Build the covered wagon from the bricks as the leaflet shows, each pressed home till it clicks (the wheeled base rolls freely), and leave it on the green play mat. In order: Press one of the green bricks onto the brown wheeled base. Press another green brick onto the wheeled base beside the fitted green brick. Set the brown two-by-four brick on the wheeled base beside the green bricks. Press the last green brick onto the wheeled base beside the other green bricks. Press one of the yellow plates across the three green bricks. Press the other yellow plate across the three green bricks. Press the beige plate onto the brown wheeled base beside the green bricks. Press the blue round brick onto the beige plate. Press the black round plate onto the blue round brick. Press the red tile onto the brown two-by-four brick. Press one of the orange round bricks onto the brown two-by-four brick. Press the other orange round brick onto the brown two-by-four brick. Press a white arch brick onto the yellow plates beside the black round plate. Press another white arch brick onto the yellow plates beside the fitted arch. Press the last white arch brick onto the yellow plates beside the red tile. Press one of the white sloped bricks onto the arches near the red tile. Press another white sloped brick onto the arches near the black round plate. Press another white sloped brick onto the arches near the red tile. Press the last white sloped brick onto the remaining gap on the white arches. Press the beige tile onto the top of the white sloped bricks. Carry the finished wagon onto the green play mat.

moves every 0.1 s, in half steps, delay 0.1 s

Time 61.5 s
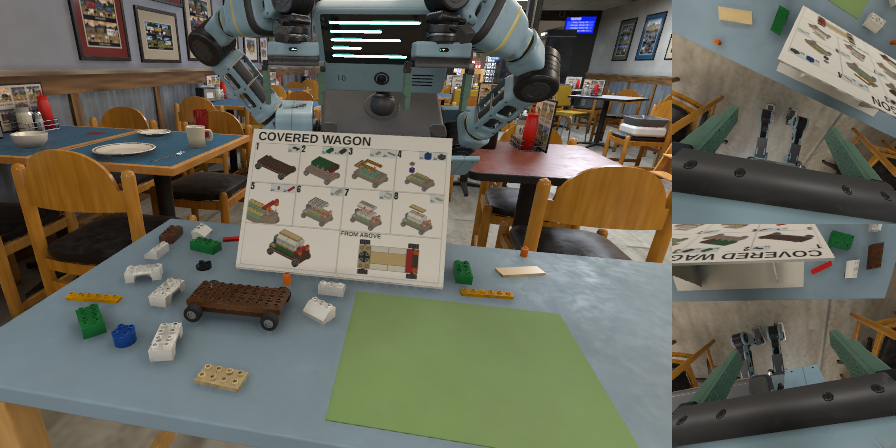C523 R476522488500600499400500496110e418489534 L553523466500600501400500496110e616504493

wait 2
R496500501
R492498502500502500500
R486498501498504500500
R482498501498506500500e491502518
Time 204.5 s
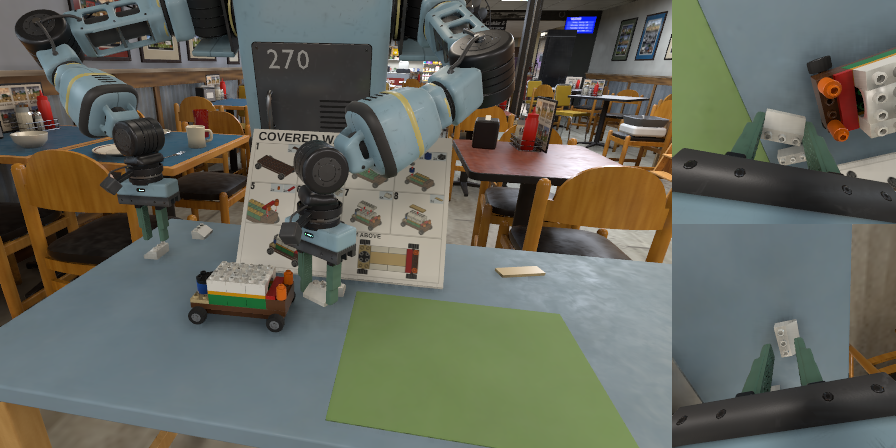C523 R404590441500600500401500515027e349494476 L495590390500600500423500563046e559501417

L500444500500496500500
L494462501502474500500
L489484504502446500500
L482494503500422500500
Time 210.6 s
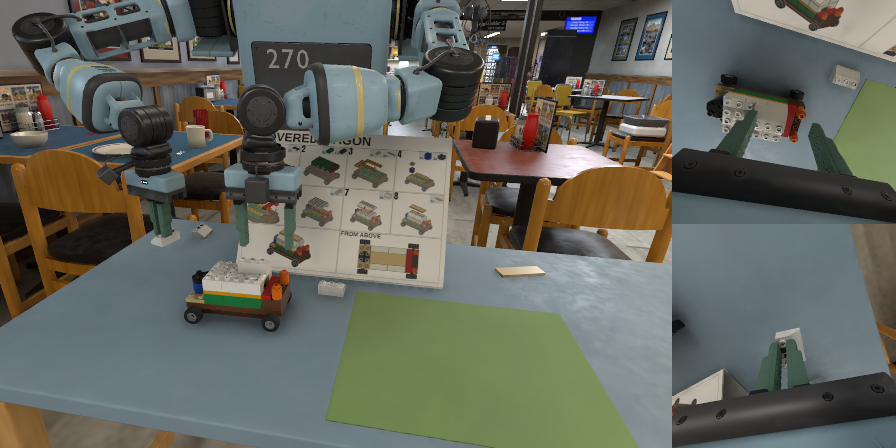C523 R415581429500600500415500552008e355496465 L475572397500600500599500487065e549507419

R583454425500572500500 L591538549502504500500
R585458422498572500500 L579560542502504500500
R585466424498572502500 L561574531502504500500
R583474425500572500500 L543572522500504500500e533522522
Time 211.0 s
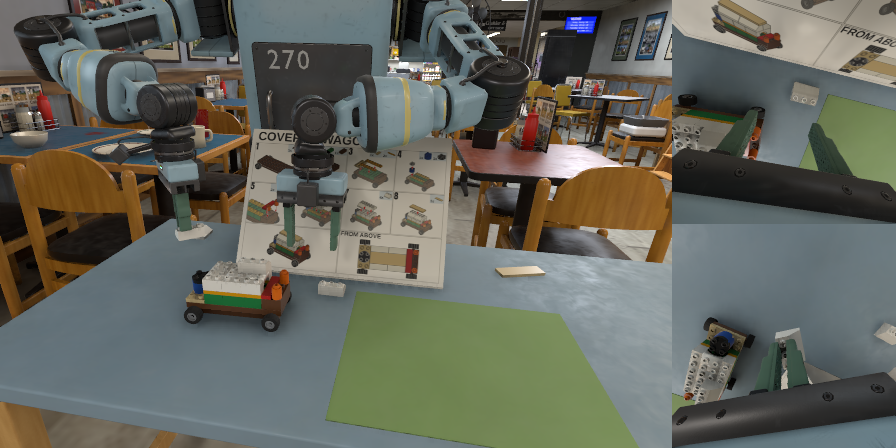C523 R436570410500600500460500592008e372498445 L495580408500600500599500484065e571513424

R578482430500566500500 L527560515
R567492438500556500500 L516544509
R552502453498542500500 L507524505
R537506468498530500500 L502508502
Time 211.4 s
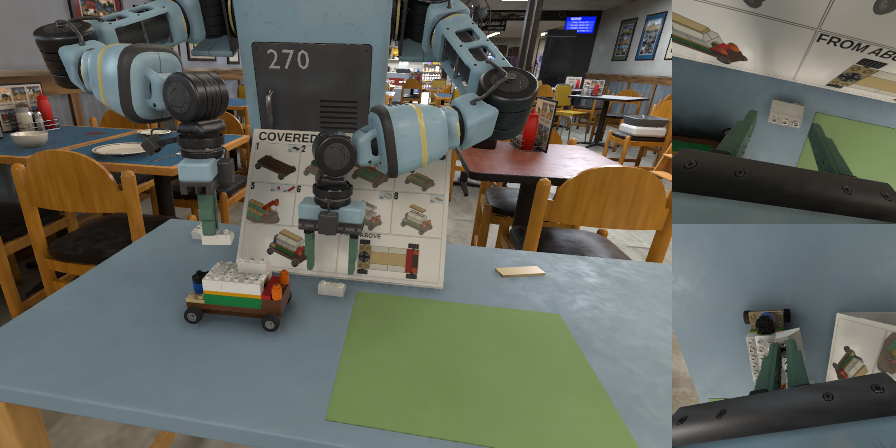C523 R450567397500600501500499600008e385500437 L500591410500600500598500482065e573515427

R517506484
R505502495500504500500
hold
hold
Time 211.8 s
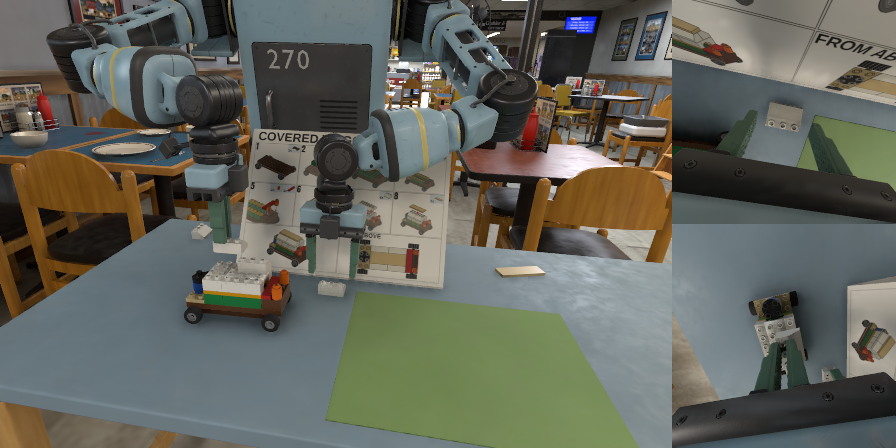C523 R455568393500600500514500599008e391501434 L500592411500600500598500482065e573516427

R490504500 L502516498
R482506500498502498500 L501532496
R484512499 L501536496
R496514499 L500528498
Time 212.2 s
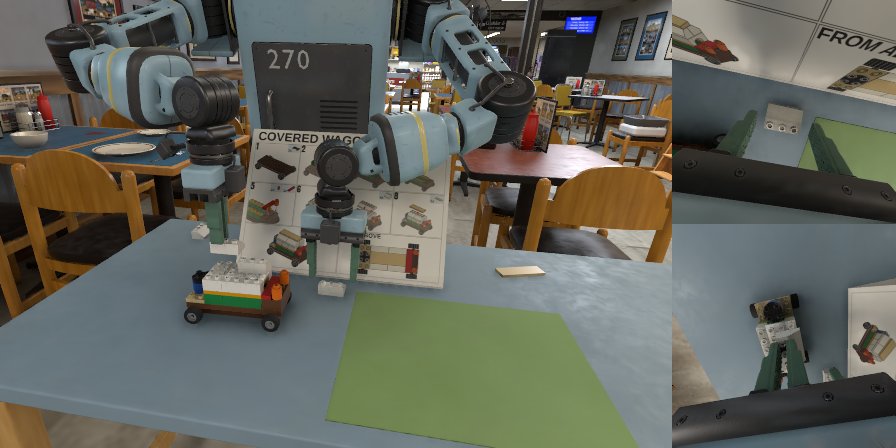C523 R453568393500600500515500599008e389501435 L501595410500600500598500482065e572517428

R502520500 L500518500
R506522501 L500512500500500500470
R504520499
R502516500
